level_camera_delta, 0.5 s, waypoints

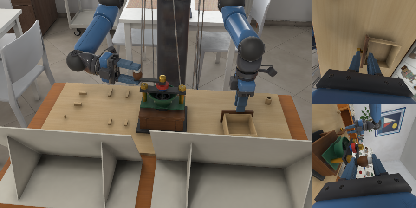R -67 580 879, 94 2 -34, 2 -100 0, 46. L 289 698 858, 0 100 0, -4 0 -100, 24. Base. Camera 787, 0 63 78, 100 0 0

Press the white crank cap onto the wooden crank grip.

R500499500500502500460 L498508500500500500499 B500500500
